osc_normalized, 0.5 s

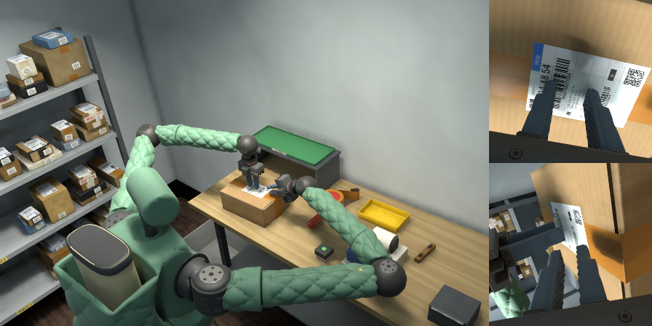R 660 -9 140, 0 91 -42, 0 -42 -91, 14. L 659 92 126, 0 0 -100, 0 -100 0, 29. Base. Camera -503 -1059 1305, 59 60 -54, 65 -75 -12

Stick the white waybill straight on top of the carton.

[-0.003, -0.287, 0.125, 0.000, 0.000, 0.000, 0.74, -0.005, -0.207, 0.003, 0.003, 0.000, 0.000, 0.48, 0.000, 0.000, 0.000]
